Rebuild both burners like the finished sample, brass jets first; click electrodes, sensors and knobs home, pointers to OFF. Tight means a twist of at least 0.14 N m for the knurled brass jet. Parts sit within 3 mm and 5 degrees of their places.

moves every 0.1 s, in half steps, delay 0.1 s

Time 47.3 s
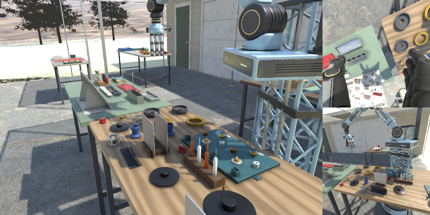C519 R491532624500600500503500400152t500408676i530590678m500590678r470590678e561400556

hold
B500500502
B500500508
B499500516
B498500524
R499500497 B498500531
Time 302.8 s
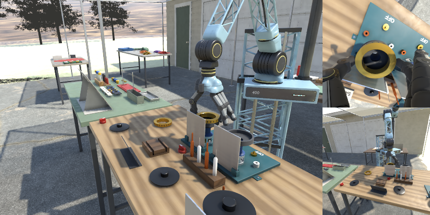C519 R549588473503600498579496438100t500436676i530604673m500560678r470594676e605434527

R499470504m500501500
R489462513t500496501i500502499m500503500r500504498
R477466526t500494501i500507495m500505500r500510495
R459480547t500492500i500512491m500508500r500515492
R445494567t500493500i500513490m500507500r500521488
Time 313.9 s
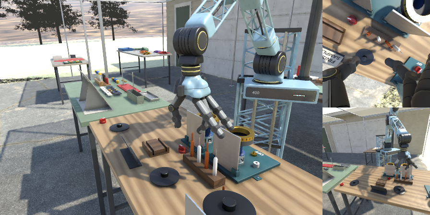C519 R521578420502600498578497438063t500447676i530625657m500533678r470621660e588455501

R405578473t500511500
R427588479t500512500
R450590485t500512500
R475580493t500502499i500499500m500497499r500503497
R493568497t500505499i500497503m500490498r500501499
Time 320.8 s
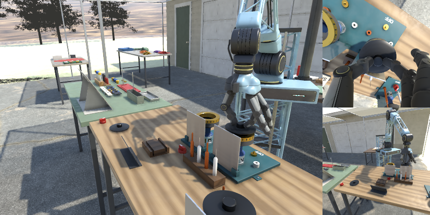C519 R570579433502600498578498438021t500481675i530595676m500526678r470603674e609437515

R500508500
R500508500
R500508500
R499508502
R500508500
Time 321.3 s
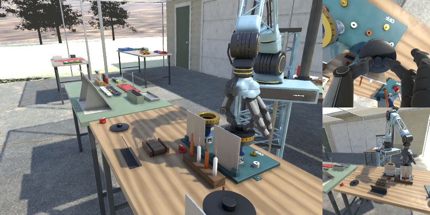C519 R569582433502600498578498438021t500481675i530595676m500526678r470603674e608438514

R500498500
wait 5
Rt500518493i500500501m500470488
R500500500t500509497m500485495r500502499
R500502500t500499500i500499500m500499500r500501500
Ri500499500m500501500
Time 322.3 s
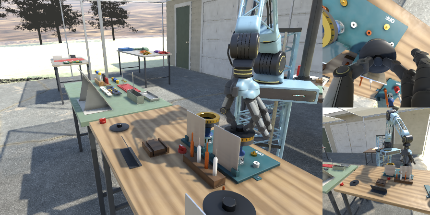C519 R569582433502600498578498438022t500481675i530596676m500526678r470603674e608438514

R502498501t500499500i500500499
R502484501t500499500m500500499r500499501
R499470502t500498500i500504498m500501500r500502499
R491464507t500493500i500508497m500505500r500505497
R478470513t500489500i500518491m500506500r500511492
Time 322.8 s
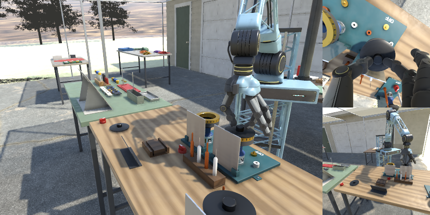C519 R570579434502600498578498438026t500479675i530595675m500528678r470603673e609437515

R458482527t500490500i500520488m500504500r500508494
R437494542502500501500i500516489m500501500r500513490
R417500556t500496500i500512491m500499500
R403500564i500508493m500498500
R397500568i500505496r500505496
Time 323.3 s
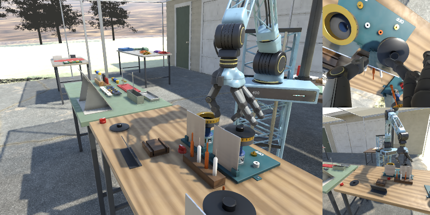C519 R556574443501600499578498438042t500468675i530619662m500533678r470614666e606436521

R397500570r500505496
R399500569500500500500i500502499r500505496
R399500569r500505496
R397500568r500505495
R397500568i500501499
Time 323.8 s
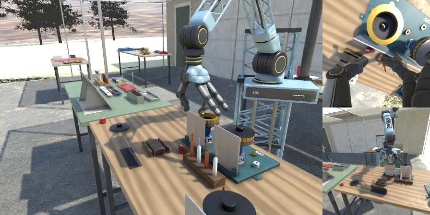C519 R526574464502600498579497438041t500467675i530624658m500531678r470621660e593440529

R399500569r500504496
R397500568r500503497
R400500567r500503497
R398500566
R397500568r500503497
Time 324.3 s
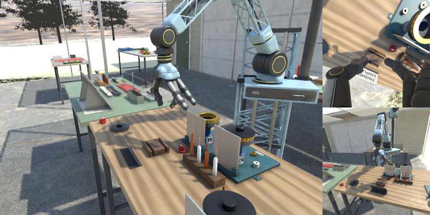C519 R498574483502600498579497438041t500467675i530623658m500531678r470619662e580446535

R399500569r500503497
R399502569r500503497
R400506567r500507494
R397520568
R397536568r500508493
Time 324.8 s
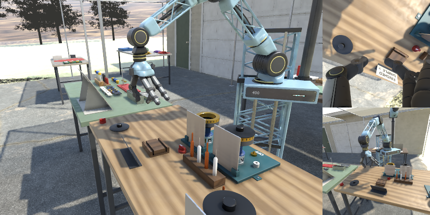C519 R471575502502600498579497438041t500467675i530623658m500531678r470620661e564458542

R400560567r500503497
R402578566
R411588560
R426590549
R451584533
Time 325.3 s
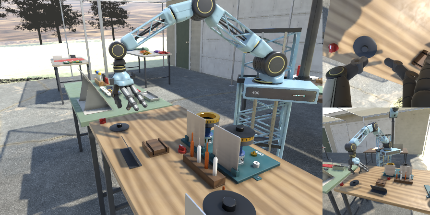C519 R447591518503600498579497438041t500467675i530623658m500531678r470625657e548476546

R474572518499500502500
R488550508
R497530503
R503512499
hold
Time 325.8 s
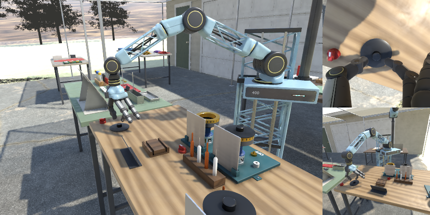C519 R439608524502600498578497438041t500467675i530623658m500531678r470625657e539490548

hold
R500500500
hold
R500506500
R500514500t500501500m500499500
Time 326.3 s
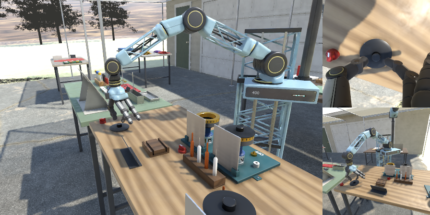C519 R439609523502600498578497438041t500467675i530623658m500531678r470625657e539489548

R500524500t500504500m500496500
R501532498t500504499i500500499m500493498r500498502
R501528498t500500501i500501499m500500501r500500501
R500518500t500499500i500502498m500500501
R500506500t500507498i500502498m500489497r500498502
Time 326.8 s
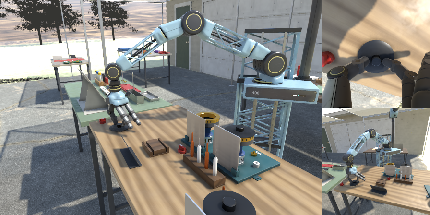C519 R439615523502600498578497438035t500469675i530621660m500528678r470625657e538493548

Rt500501500i500504497m500499500r500500499
R500502500t500502500i500503497m500496499r500501499
Rt500508498i500500499m500487496r500499501
Rt500516495i500494505m500474490r500496503
Rt500518494i500492506m500472488r500493506
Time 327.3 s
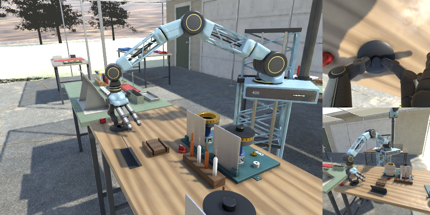C519 R439616523502600498578498438023t500474674i530622659m500521676r470621660e538493548

Rt500518494i500492506m500473488r500492506
Ri500492506r500492506
Ri500492505m500473488r500492505
Ri500492505r500492505
Ri500492505m500472488r500493504
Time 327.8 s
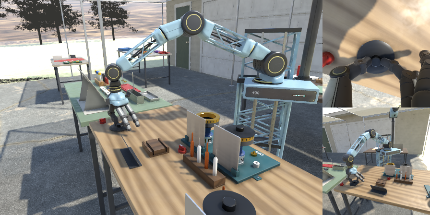C519 R439616523502600498578498438021t500476674i530609668m500520676r470609669e538493548

R500496500i500492505r500493504
R500484500i500492505r500494503
R505464498i500492504r500494503
R518432492
R536404484m500473488r500496502
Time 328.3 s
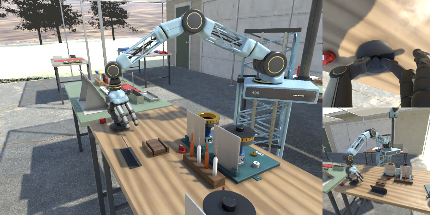C519 R440611523502600498578497438021t500475675i530598675m500520676r470599674e539491548

R562394472i500498501r500496501e556408510
R582394465e565400514
R594398461e575400511
R602400455e580404502
R608414451
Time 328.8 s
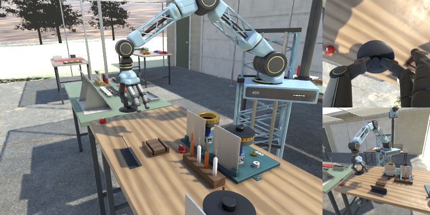C519 R459584514501600498578498438021t500475675i530595676m500520676r470595676e554467550

R611430450
R613456451
R615480451
R615494449
R613498449
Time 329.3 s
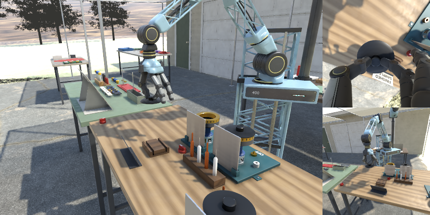C519 R489572501501600498578498438021t500475675i530595676m500520676r470595676e576446547

R613498451
R613498451
R613496451
R613496451
R612498452
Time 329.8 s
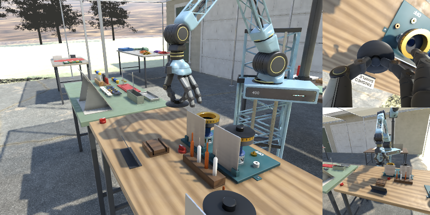C519 R523572485501600498578498438021t500475675i530595676m500520676r470595676e597435542

R612498452
R600498456
R584498463
R559508475
R534520483
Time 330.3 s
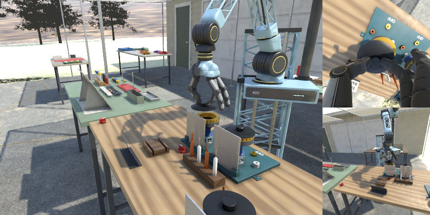C519 R546573475501600498578498438021t500475675i530595676m500520676r470595676e608431540

R515526493
R505524498
R500514500
hold
hold
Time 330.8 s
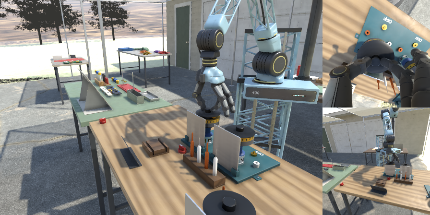C519 R549579473502600498578497438021t500475675i530595676m500520676r470595676e606432537

hold
R502498501
R501502498501500503500
R501504498502500505500
R500506500
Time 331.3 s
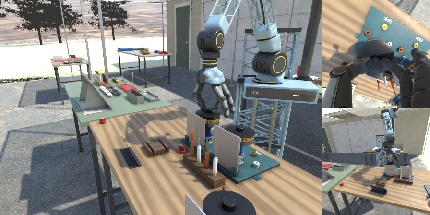C519 R549579473501600499578499438021t500475675i530595676m500520676r470595676e606432537

R499506502
R499506502
R502506501
R503506499
R500506500
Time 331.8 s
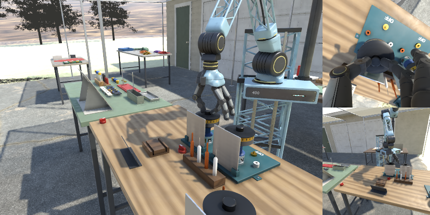C519 R549582473500600499578500438021t500475675i530595676m500520676r470595676e605432536

R500506500
R500498500
hold
R500498500
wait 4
R501500503t500514495m500480492
R501502503t500505499m500493498
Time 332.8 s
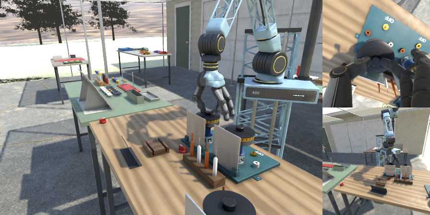C519 R549582473500600499578500438021t500475675i530595676m500520676r470595676e605433536

Rt500499500m500500501
Rm500501500
R500498500t500499500
R500484500t500499500m500500499
R501468498t500497500i500502499m500503500r500502499
R498462493501508498500t500494500i500511494m500507500r500511495
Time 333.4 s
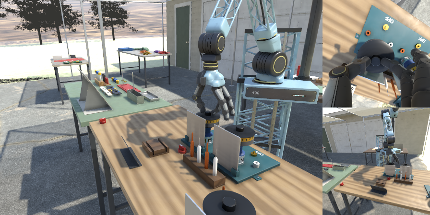C519 R549581473500600499578500438025t500474675i530595676m500522677r470595676e606432536

R492468482501518496500t500500501i500530480m500502501r500530481
R482482457502538494500t500502500i500526482m500497500r500526483
R476496433503558493500t500509498i500513491m500485496r500512492
R469502413502576488500t500501501i500506495m500500501r500506495
R464502403500588487500t500501500m500499500r500502498
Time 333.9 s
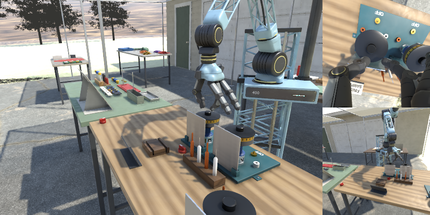C519 R546574465504600500558498419025t500473675i530621659m500521677r470622659e604434532

R462500398499594487500t500498501m500506502r500503498
R463500394494596487500m500503501
R465502401492590488500i500501499
R469504413491580490500
R477516436492562493500
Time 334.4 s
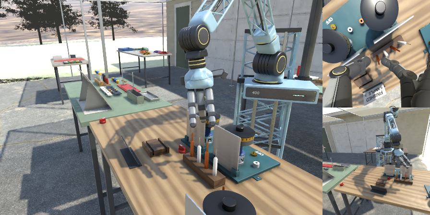C519 R536574437513599490476493403026t500474675i530624657m500523678r470624657e593444516

R485532460494540498500
R492536482496520500500
R498530493
R500518500
hold
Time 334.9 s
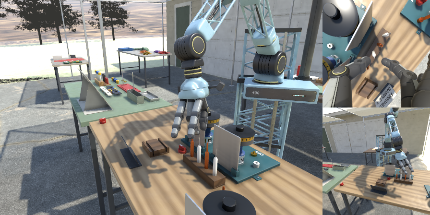C519 R532581427512598482445492417027t500474675i530625657m500524678r470624658e590450509

hold
hold
hold
R500506500
R500516500
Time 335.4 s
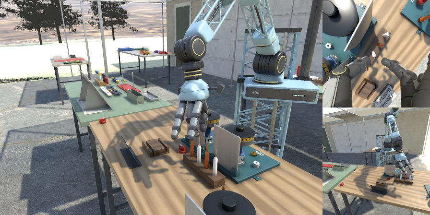C519 R532582427512598482445491417027t500474675i530625657m500524678r470624658e590450509

R500534500
R500548500
R500564500
R500570500t500501500m500499500
R500566500t500504500m500496500
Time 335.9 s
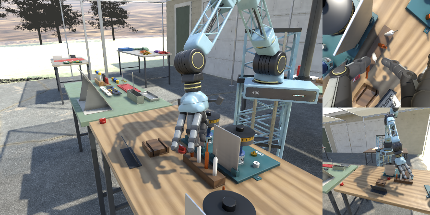C519 R532595427512598482445491417027t500474675i530625657m500524678r470624658e586454506

R500554500t500509497i500497502m500485495r500499500
R501538503t500500501i500500501m500499500r500501499
R501522503t500501501m500501501
R500510500t500509498i500497503m500488496r500501499
Rt500517493i500493506m500475489r500496503
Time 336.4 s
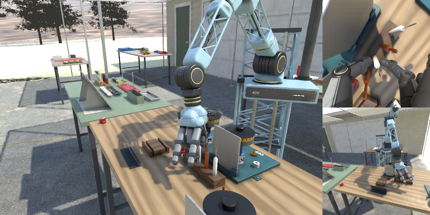C519 R532606427512598482445491417018t500477676i530624657m500518677r470622660e581460502

Rt500499500i500501499m500504501r500504496
Rt500504499i500503498m500495499r500505495
Rt500520491i500499501m500471485r500504496
Rt500535481i500493506m500450465r500499501
Rt500539476i500491508m500447458r500495504
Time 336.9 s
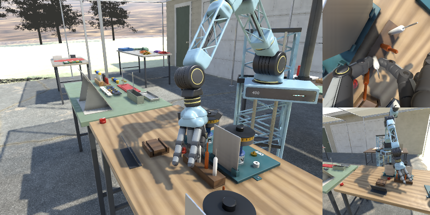C519 R532606427512598482445491417007t500482674i530621660m500512676r470618663e581460502

Ri500493505m500447458r500495504
Ri500494504r500494504
Ri500494504r500495504
Rt500537477i500492505r500496503
Rr500495503
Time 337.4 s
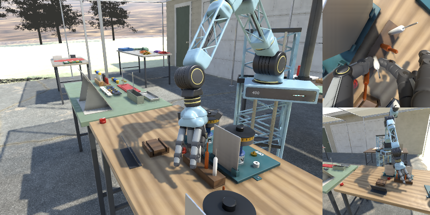C519 R532606427512598482445491417006t500483674i530609669m500512676r470610669e581460502

R500496500i500494503r500497502
R500484500i500495502
R500466500i500496502r500498501
R502438501i500495502r500499501
R503414503500504500500i500494503r500499501
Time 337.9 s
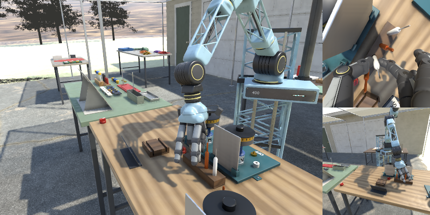C519 R532601427512598482445491417006t500483674i530600674m500512676r470605672e582458503

R508400507500518500500
R516398515501534498500r500502499
R528400523501554498500
R534404530500570500500
R537426531502576501500
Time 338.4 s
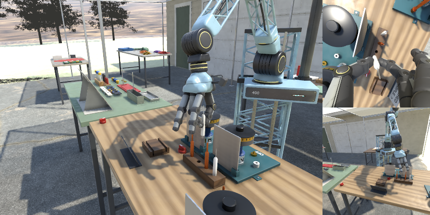C519 R537574431505597478422491439006t500483674i530595676m500512676r470607671e598444512

R536450529503572499500
R532468527501570498500
R531482527501566498500
R532492527501564498500
R529500524502564501500
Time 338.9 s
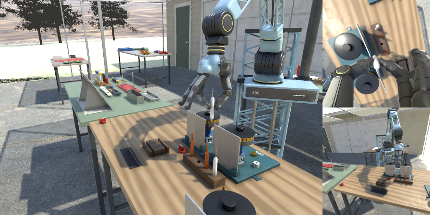C519 R546563439492597479400492501006t500483674i530595676m500512676r470608670e619433519

R529500524502562501500
R530498522500560500500
R529500524501562498500t500537478m500446457
R528500523500562500500
R528500521502562501500
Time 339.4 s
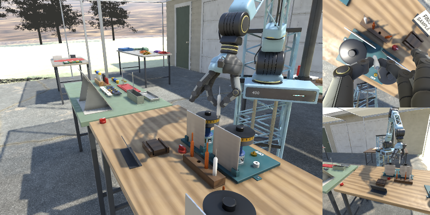C519 R554563445483598487418493556006t500483674i530595676m500512676r470608670e631429521

R530502522502562501500
R529504524500562500500
R529508524500564500500
R529512524501566498500
R529524524501568498500e516506480
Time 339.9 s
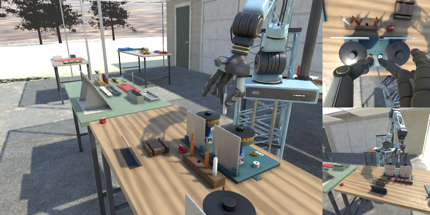C519 R563565452479598499469494595006t500483674i530595676m500512676r470608670e641428520

R532540529500574500500e514510469
R534554530502576501500
R533570525500572500500
R528582523500564500500e521534422
R518580520500544500500e527540416
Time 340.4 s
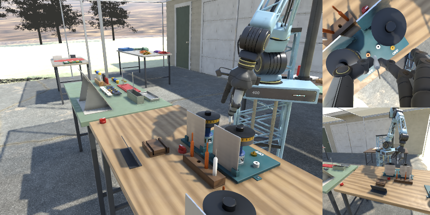C519 R571579459483598511530494595006t500483674i530595676m500512676r470608670e644432510

R511566511500526500500e526540424
R505546504e518530447
R499526502e509520469
R500510500
R500502500500500500500
